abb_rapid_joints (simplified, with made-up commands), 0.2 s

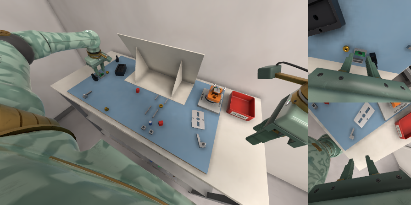R joints 126 41 -98 127 -101 104 -17, 368 -140 209, 0 0 -100, 93 -37 0, 36. L joints 114 72 -122 69 112 -87 114, 475 638 56, 0 24 -97, -100 0 0, 38. Torso joints 287. Base. Head 30 52. Camera 152 38 465, 53 31 -79, 50 -86 0
T_ROB_R: MoveAbsJ [126.4,40.8,-98.1,126.6,-100.5,103.7,-17.5], v10, fine, tool0;
T_ROB_R: g_MoveTo 35.5;
T_ROB_L: MoveAbsJ [113.6,71.8,-122.0,68.7,112.0,-87.4,114.0], v10, fine, tool0;
T_ROB_L: g_MoveTo 37.6;
Set_torso [286.5];
Set_base [0.0,0.0,0.0];
Set_head [30.1,51.9];

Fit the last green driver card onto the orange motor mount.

T_ROB_L: MoveAbsJ [111.3,71.2,-122.0,68.0,111.3,-84.6,113.1], v80, fine, tool0;
